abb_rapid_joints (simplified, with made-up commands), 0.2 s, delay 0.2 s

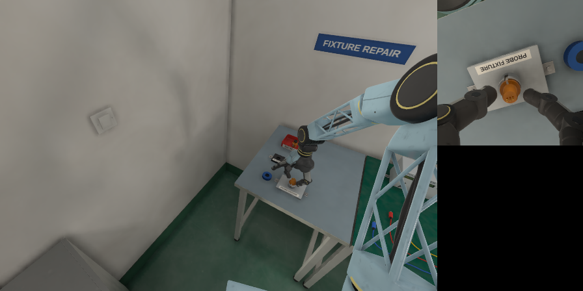R joints 16 39 21 107 -22 39 -30, 700 2 71, -1 -1 -100, 67 74 -1, 36, tips 0 -31 175, 30 107 171, 0 29 178, -30 108 170. Torso joints 479. Camera 22 223 838, 72 17 -67, 23 -97 0
MoveAbsJ [16.0,38.6,21.2,106.9,-21.6,38.8,-29.6], v10, fine, tool0;
g_MoveTo 36.3;
Set_thumb [0.0,-30.8,175.3];
Set_index [30.3,106.6,170.6];
Set_middle [0.0,28.8,177.7];
Set_ring [-30.3,108.0,169.8];
Set_torso [479.4];

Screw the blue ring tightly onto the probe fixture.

MoveAbsJ [18.0,36.5,25.8,105.6,-22.8,43.2,-40.5], v150, fine, tool0;
g_MoveTo 70.9;
Set_thumb [0.0,-49.4,175.5];
Set_index [30.3,124.0,157.5];
Set_middle [0.0,47.5,177.9];
Set_ring [-30.3,123.2,157.8];
